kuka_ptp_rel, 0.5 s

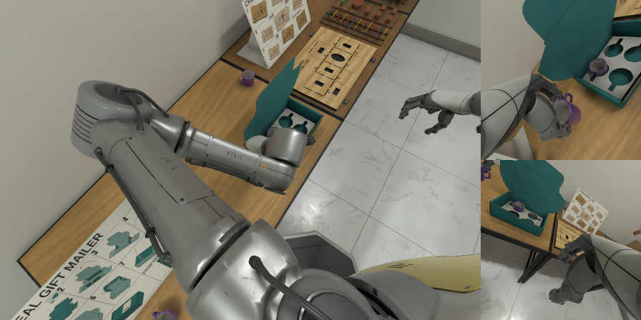R joints 5 60 -22 136 43 -66 23, 488 -300 933, 0 0 -100, 87 49 0, 66, tips 12 10 134, 25 92 136, 6 92 136, -11 43 71. L joints 73 54 -114 138 35 -87 138, 451 198 881, -19 3 -98, -88 -45 15, 48, tips 13 -19 134, 26 -84 135, 7 -84 135, -11 -47 60. Torso joints 791. Base. Camera 171 275 1548, 41 -2 -91, -14 -99 -4

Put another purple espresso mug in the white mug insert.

R: PTP_REL {A1 -0.02, A2 0.07, A3 0.08, A4 0.14, A5 0.04, A6 -0.06, A7 0.07}
R: GRIP(66.4)
L: PTP_REL {A1 5.51, A2 -12.22, A3 4.56, A4 -13.23, A5 6.51, A6 7.18, A7 -13.26}
L: GRIP(33.9)
